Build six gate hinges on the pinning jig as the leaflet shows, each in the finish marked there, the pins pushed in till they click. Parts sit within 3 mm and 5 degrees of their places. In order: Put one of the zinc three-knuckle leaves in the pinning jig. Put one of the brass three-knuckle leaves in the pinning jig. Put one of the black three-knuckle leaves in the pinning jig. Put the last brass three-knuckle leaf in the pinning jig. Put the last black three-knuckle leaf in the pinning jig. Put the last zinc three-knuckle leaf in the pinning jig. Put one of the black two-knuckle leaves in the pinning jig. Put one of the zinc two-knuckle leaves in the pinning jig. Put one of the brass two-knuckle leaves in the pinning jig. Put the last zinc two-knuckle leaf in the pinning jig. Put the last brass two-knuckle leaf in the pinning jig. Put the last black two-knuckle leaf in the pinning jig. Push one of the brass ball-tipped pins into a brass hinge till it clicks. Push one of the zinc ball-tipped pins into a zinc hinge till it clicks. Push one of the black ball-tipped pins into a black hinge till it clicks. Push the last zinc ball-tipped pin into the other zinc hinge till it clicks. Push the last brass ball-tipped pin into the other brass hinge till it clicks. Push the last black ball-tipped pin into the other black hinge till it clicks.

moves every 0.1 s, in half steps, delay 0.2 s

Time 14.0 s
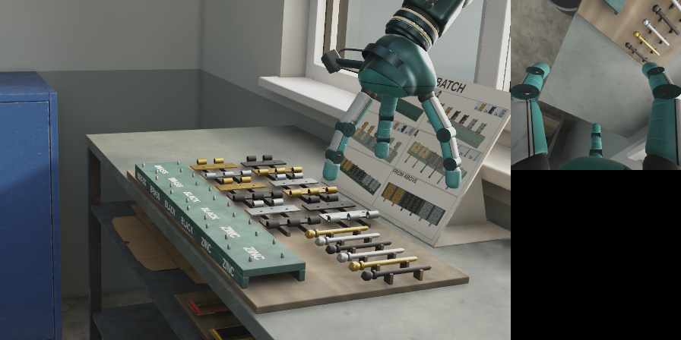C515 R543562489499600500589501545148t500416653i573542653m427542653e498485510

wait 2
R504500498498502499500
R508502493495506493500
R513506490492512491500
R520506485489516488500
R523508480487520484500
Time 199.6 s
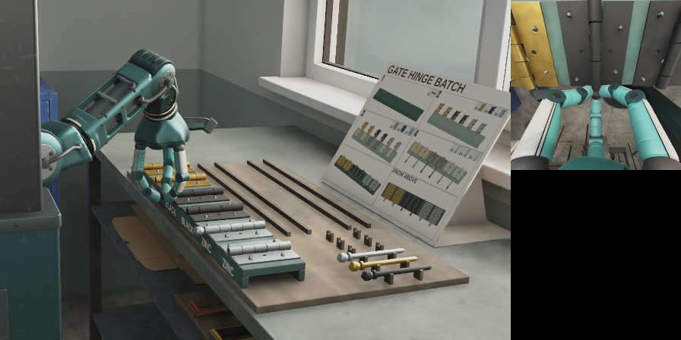C515 R462606590503600502487502401009t500488651i511507651m489507651e418574526

Rt500527482i468482473m531482474
Rt500522487i474485481m525486482
Rt500524485i472483478m527484479
Rt500527482i469482473m530483475
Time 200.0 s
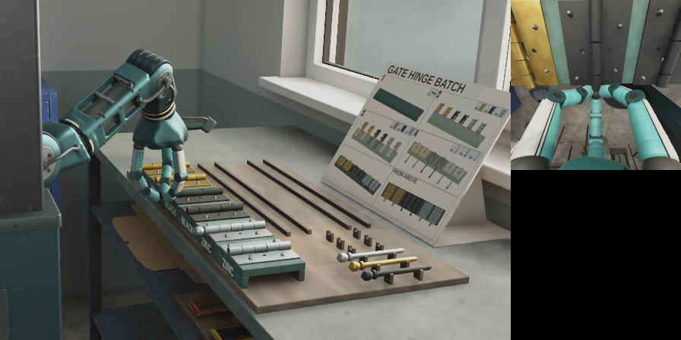C515 R461606590504600502487502401009t500487651i511507651m489506651e418575525

Rt500522487i474485480m525486482
Rt500523486i473484479m525485481
Rt500525484i470482476m529483478
Rt500528481i467481472m531482474
Rt500529479i466480469m533481471
Rt500523486i473484479m526485481
R500498500t500508496i490494494m510494495
R504498501t500499500i501500500m499500500
Rt500499500
Rt500499500i501501500m499501500
R502500501t500498500i501501500m499501500
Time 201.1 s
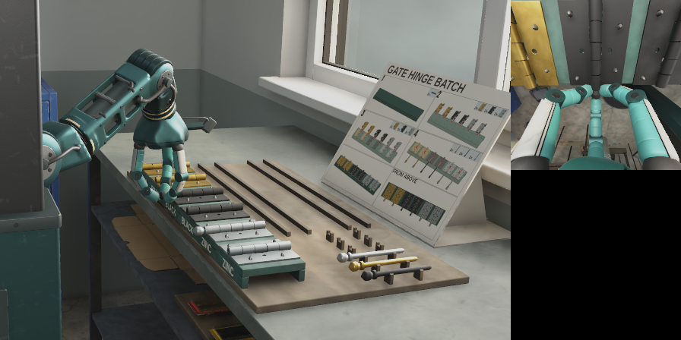C515 R462606590503600502487502401013t500485652i513508652m487507651e418574525

R502498501t500496500i503502500m497502500
R498490499
R494478498t500496500i503502500m499501500
R494466498
R498460496t500498500m499501500
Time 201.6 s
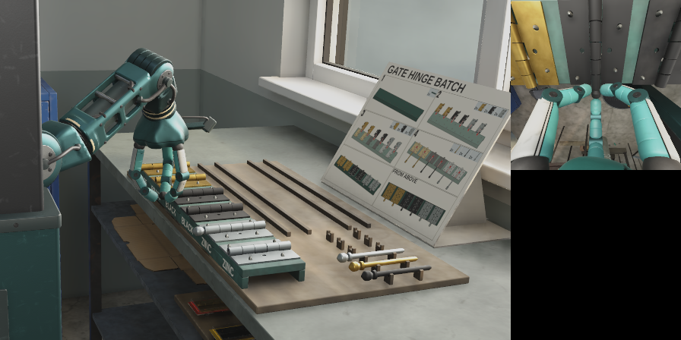C515 R461605590504600502487502401020t500482652i516509651m484509651e418574526

R512468489i501501501m498501501
R528484479497500500500t500499501
R548496466m498501501
R566502456496500499500
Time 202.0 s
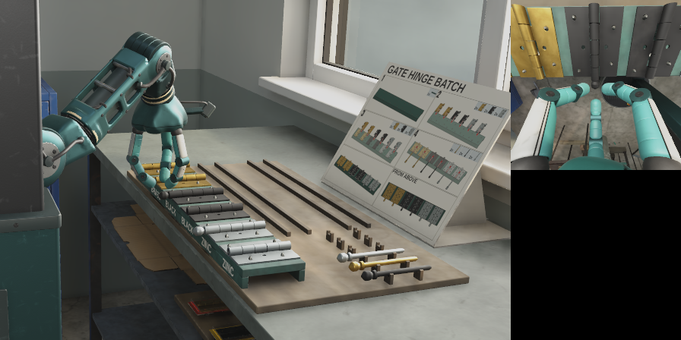C515 R461599589504600502487503401023t500480652i517510652m484509651e419574527

R581504444493500499500
R587504439493500499500
R589504438494500498500
R590504436494502498500
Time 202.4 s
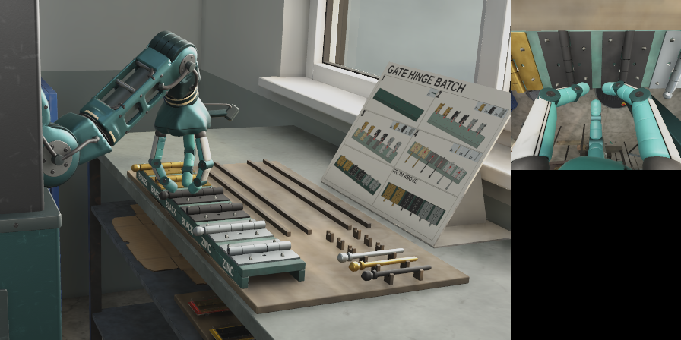C515 R474598581504600499487499401025t500479653i518510652m482510652e426572526

R591504438494502498500
R591504438494500498500
R591504438493500499500
R590504436493500499500
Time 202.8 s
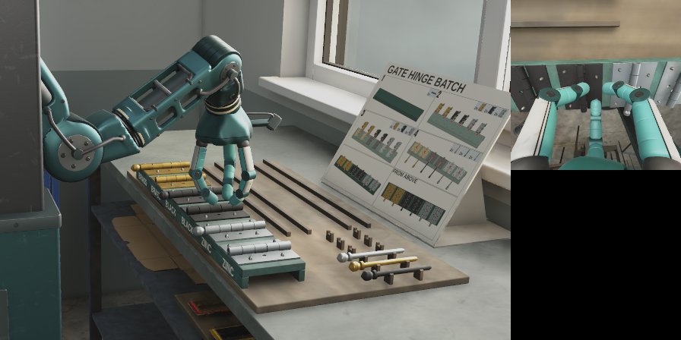C515 R495599566505600494486495401025t500479653i518510652m482510652e438567523

R589504438494502498500
R589504438494500498500
R591502438494500498500
R590502439494500498500
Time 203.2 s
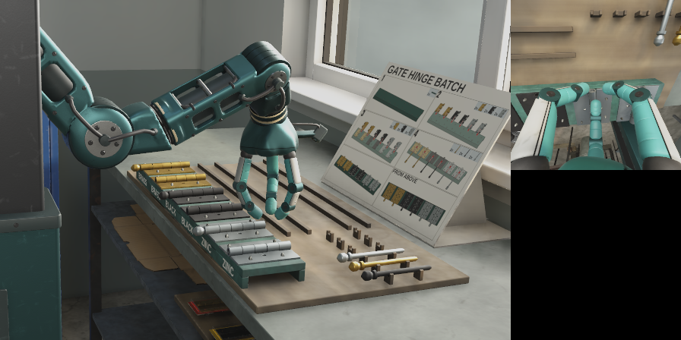C515 R513600553505599490486491401025t500479653i518510652m482510652e450560520

R583502441495502496500
R571502450495502496500
R553502463497500497500
R533500478
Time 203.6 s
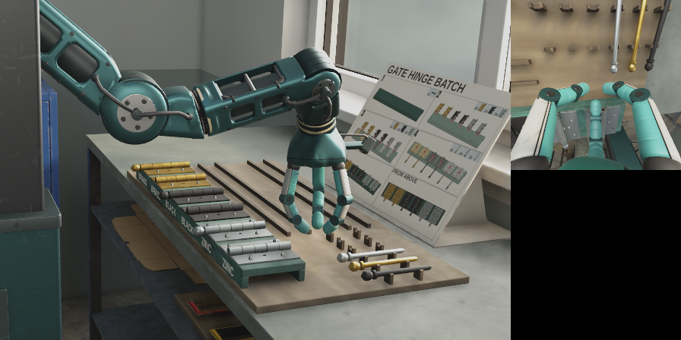C515 R531601541506599486485487402025t500479653i518510652m482510652e463549516

R514500488498500499500
hold
hold
hold
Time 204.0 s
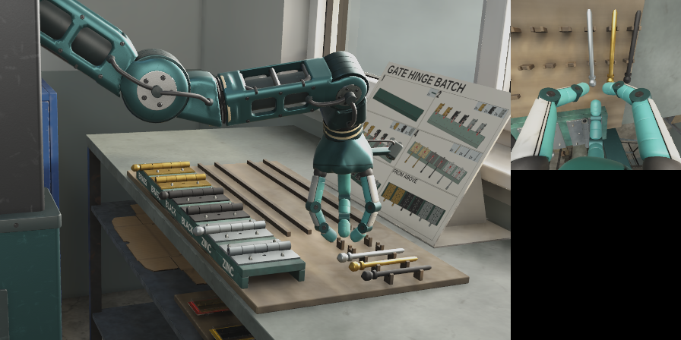C515 R537601536506599485485486402025t500479653i518510652m482510652e466544515

hold
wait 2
R500510503500498500500
R500520503
R500534503499496502500
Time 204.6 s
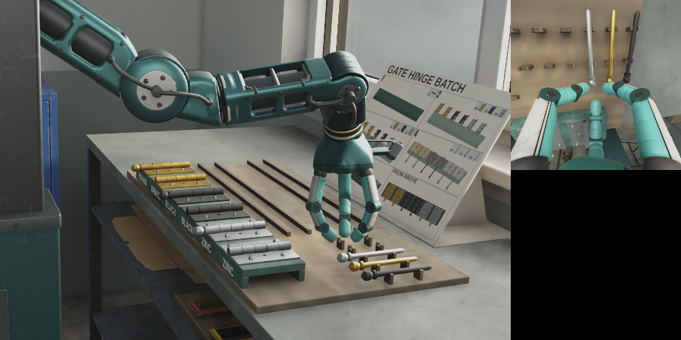C515 R537601536507599484485486402025t500479653i518510652m482510652e466544515

R502540501
R500536500
R500526500
R500514500
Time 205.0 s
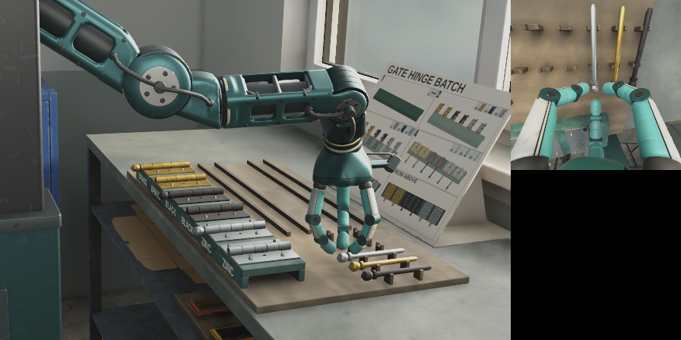C515 R537608537506599484487485402025t500479653i518510652m482510652e467543516

hold
hold
hold
hold
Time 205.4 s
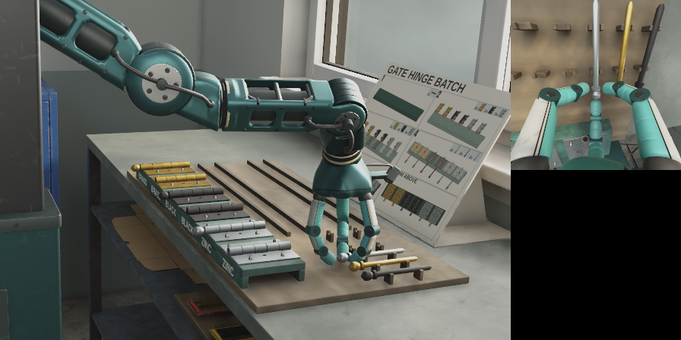C515 R538611537506599484487485402025t500479653i518510652m482510652e468542516

Rt500505500i496498500m504498500
hold
Rt500505500i496498500m504498500
Rt500505500i496497500m504498500
Rt500501500i496497500m502499500
Rt500506497i492495496m508495496
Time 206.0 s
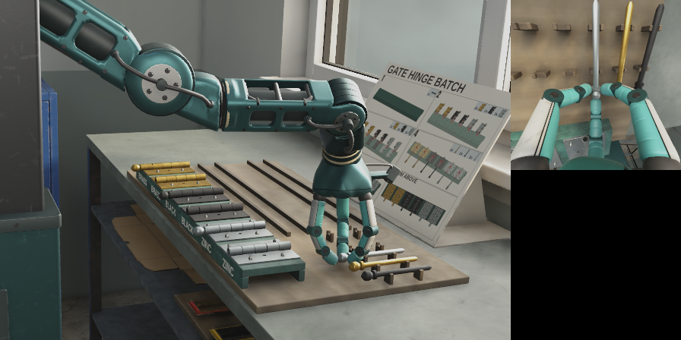C515 R538611537506599484487485402017t500484653i515509653m485509653e468542516

Rt500518489i478487484m523487484
Rt500528481i467481471m533481472
Rt500528482
Rt500521487i474485480m525485481
